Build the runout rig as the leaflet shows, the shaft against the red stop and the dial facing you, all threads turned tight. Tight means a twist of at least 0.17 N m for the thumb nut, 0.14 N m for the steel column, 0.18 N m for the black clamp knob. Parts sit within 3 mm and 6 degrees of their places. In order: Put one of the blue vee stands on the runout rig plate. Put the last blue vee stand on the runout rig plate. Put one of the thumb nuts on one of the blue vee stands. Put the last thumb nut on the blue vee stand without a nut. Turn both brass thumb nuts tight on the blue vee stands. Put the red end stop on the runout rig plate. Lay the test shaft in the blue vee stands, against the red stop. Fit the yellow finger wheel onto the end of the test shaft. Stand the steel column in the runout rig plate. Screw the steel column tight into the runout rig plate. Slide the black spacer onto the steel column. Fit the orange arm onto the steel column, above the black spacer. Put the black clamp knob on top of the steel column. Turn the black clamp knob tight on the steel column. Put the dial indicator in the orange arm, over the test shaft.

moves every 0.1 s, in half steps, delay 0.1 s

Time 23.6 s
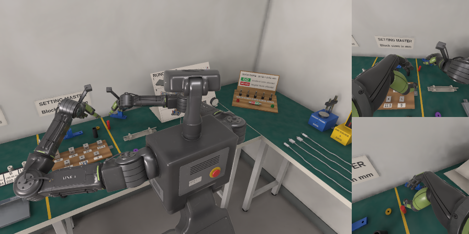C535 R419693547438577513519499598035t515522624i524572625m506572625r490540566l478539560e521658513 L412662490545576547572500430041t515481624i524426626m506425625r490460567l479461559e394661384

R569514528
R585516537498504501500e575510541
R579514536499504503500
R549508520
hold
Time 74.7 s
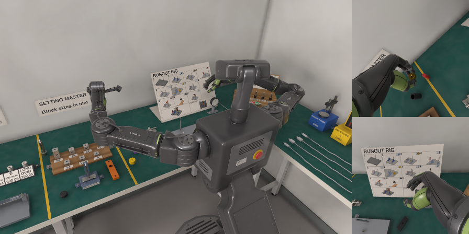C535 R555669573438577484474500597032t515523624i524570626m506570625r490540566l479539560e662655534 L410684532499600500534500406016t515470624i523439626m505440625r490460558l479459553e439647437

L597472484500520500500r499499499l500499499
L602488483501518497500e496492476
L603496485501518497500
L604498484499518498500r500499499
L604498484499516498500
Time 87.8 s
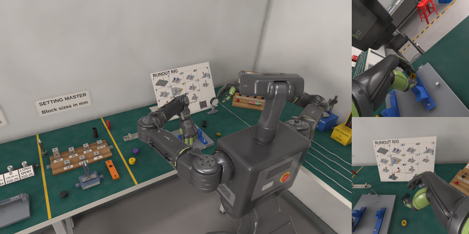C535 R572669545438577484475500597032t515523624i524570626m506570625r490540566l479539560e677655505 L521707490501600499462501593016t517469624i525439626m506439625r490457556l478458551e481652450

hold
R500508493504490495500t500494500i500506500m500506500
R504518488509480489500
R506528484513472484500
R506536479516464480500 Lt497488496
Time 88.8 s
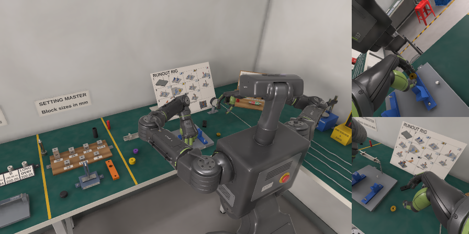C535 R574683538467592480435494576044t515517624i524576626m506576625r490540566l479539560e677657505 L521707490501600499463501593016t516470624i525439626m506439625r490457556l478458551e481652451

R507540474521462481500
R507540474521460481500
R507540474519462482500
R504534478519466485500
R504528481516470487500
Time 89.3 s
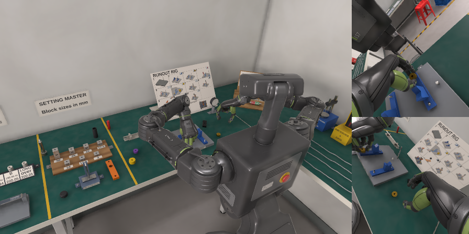C535 R577695532491599491411496545044t515517624i524576626m506576625r490540566l479539560e676658506 L521707490501600499463501593016t516470624i525439626m506439626r490457556l478458551e481652451

R504522485512478489500
R502514489508486494500
R500506493505494497500
R499500496502498499500
R501498497
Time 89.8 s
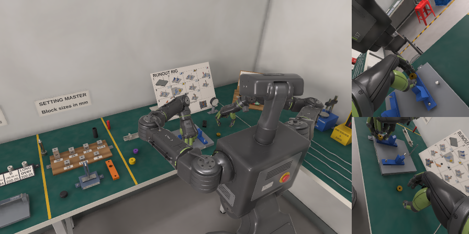C535 R578701529500600501404500528044t515517624i524576626m506576625r490540566l479539560e675660506 L521707490501600499463501593016t516470624i525439626m506439625r490457556l478458551e481652451

R502498499500500500500
hold
hold
hold
R487510494
R475522491
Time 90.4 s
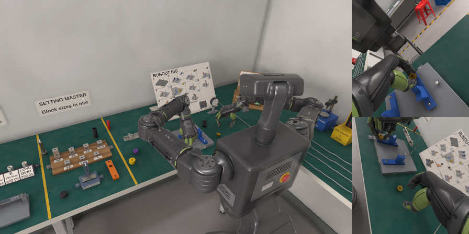C535 R578701529500600501404500528044t515517624i524576626m506576625r490540566l479539560e675660506 L521707490501600499463501593016t516470624i525439626m506439625r490457556l478458551e481652451

R467536486
R467544486
R477542491
R491538494 L500496500
R498530497
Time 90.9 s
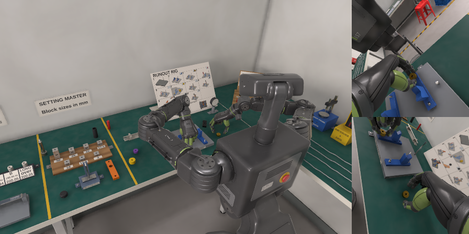C535 R570712527500600500404500528044t515517624i524576626m506576625r490540566l479539560e669665510 L521707490501600499463501593016t516470624i525439626m506439626r490457556l478458551e481652451

R501522497
R500512500
R502506499
R502504499
hold
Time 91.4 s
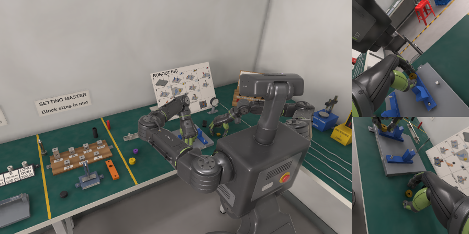C535 R570716527500600501404500528044t515517624i524576625m506576625r490540566l479539560e668667509 L521707490501600499463501593016t515470624i525439626m506439625r490457556l478458551e481652451

hold
R503500498t500505500i500495500m500496500
R505496497
R503494498m500496500
Rt500504500i500495500m500496500
R501496497i500495500m500496500
Rt500503500i500495500m500496500
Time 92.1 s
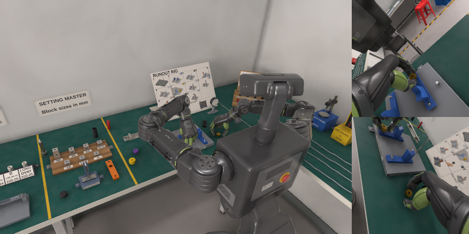C535 R571716527500600501404500528033t515522624i524570625m506571625r490540566l479539560e669667509 L521707490501600499463501593016t515470624i525439626m506439626r490457556l478458551e481652451

Rt500503500i500494500m500496500
Rt500503500i500495500m500496500
Rt500504500i500495500m500496500
Rt500504500i500494500m500496500
Rt500504500i500494500m500496500
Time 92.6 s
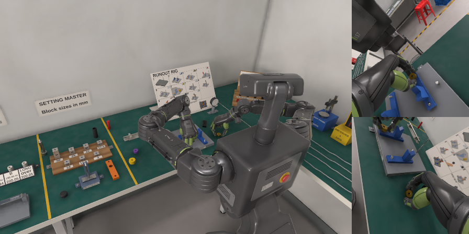C535 R571716527500600501404500528021t515527624i524562626m506565625r490540566l479539560e669666509 L521707490501600499463501593016t515470624i525439626m506439626r490457556l478458551e481652451

Rt500499500i500499499m500496500
Rm500495500
Rt500504499i499496499m500499500
R499494498t500511498i499493499m500499499r500500498l500500499
R499486498r500500497l500500497
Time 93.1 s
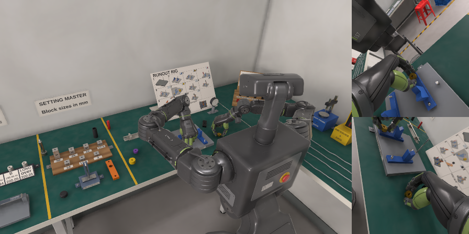C535 R571716527500600501404500528019t515526624i524559625m506561626r490540566l479539560e669666509 L521707490501600499463501593016t515470624i525439626m506439626r490457556l478458551e481652451

R498464497500496500500t501511497m500497498l501500497
R497440495500492500500i499494498m500495498r500500497 Lt499488497m500508496
R491420489500484500500t502511498i498493498m500494498r500500497l501501498e487468513
R482412481502474499500t502511498l500500498
R465426466500468500500i498493498r500500497l500500498
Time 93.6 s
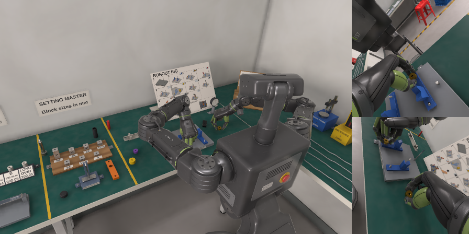C535 R569701525500600501402500519016t514529624i524558626m507562625r490540562l479540556e668662511 L521707490501600499463501593016t516470624i525439626m507439625r490457556l478458551e481652451

R449450452500464500500t502512497l500500498
R439474440500466500500r500501497l500501498
R434494436500468500500t502513497l500501498
R437518438498470501500i499492498r500501498l500501498
R447536446498472501500t503513496i499492497r500501498l500501498
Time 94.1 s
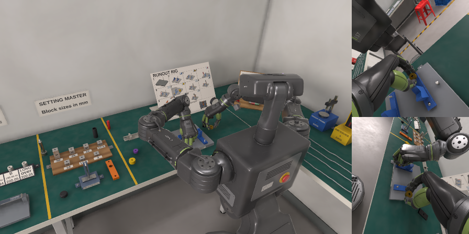C535 R553693511500600501401500486016t515529625i524558626m507562625r490541558l478541553e652660518 L521707490501600499463501593016t516470624i525439626m507439625r490457556l478458551e481652451

R469538468500482500500m499494498
R489532488t503514496r500501499
R499524496t502514496i498492497m499494497r500502499
R502518499
R502510499t502515496i498491497m500494497
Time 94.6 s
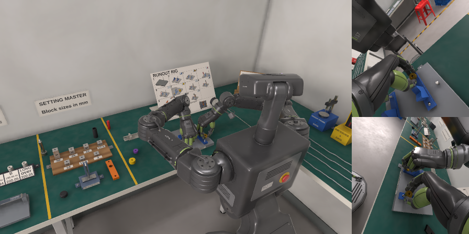C535 R547702505500600501403500476015t515529624i525557626m506561625r490542556l478542551e644666520 L521707490501600499463501593016t516470624i525439626m507439625r490457556l478458551e481652451

R502504499
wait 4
Lt500488496
hold
hold
R499502496e501496502
R498506494
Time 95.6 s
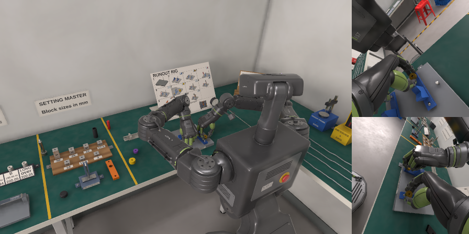C535 R548704505500600500403500476015t515529624i525557626m506561625r490543556l478542551e644667519 L521707490501600499463501593016t516470624i525439626m507439625r490457556l478458551e481652451

R499506496
R499506498
R501504497
R501502494
R502502496
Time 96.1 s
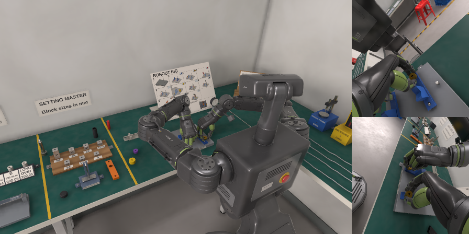C535 R547705505500600501403500476015t515529624i525557626m506561625r490543556l478542551e644667519 L521707490501600499463501593016t516470624i525439626m507439625r490457556l478458551e481652451

R504502499
R501502502501500502500
hold
R500500500
R500500500
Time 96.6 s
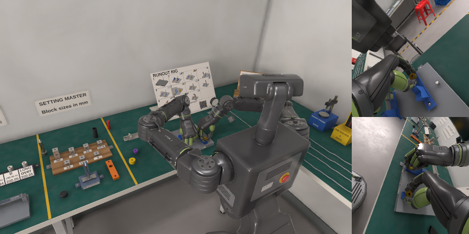C535 R547706505500600501403500476015t516529624i525556626m506561625r490543556l478542551e645667519 L521707490501600499463501593016t516470624i525439626m507439625r490457556l478458551e481652451

hold
R499500498
Rt500515496i497491496m500495498
hold
hold
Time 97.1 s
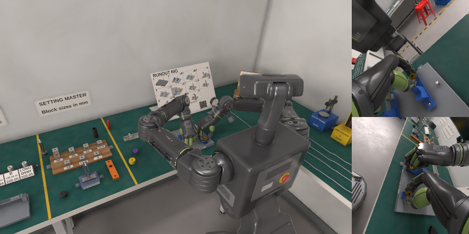C535 R547707505500600501403500476015t516529624i524556625m506561625r490543556l478542551e644668519 L521707490501600499463501593016t516470624i525439626m507439625r490457556l478458551e481652451

R500500500
R500502500
R500504500499500498500
R500506500499504498500
R500506500500528500500
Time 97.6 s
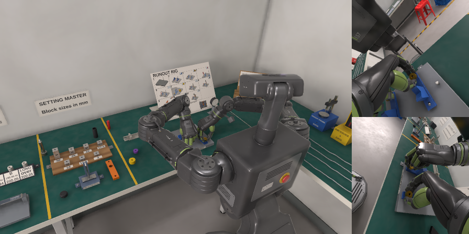C535 R547708504500600500403500476015t515529624i524556625m506561625r490543556l478542551e644668519 L521707490501600499463501593016t516470624i525439626m507439625r490457556l478458551e481652451

R500502500500554500500
R500502500500566500500
R501502502500564500500
R501500502500540500500
R500500500500516500500
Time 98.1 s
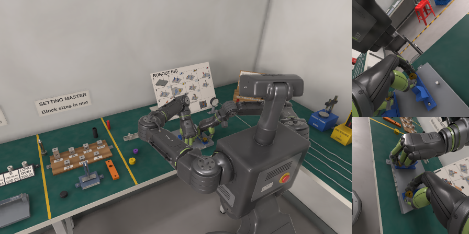C535 R547708505500600500403500524015t514529624i524556625m506561625r490543556l478542551e644669519 L521707490501600499463501593016t516470624i525439626m507439625r490457556l478458551e481652451

hold
Rt503515496i498492497m500495499
R503502501500498500500t503511497i499494498m500496499 Lt500491498i498508497m499506497
R503502501500494500500t501504499i500498499m500499499 L498498501501494502500t500497499i499503499m500502499
R503500501502484499500t500499500i500501500m500501500 L498498501501484502500t500501500i500499500m500499500
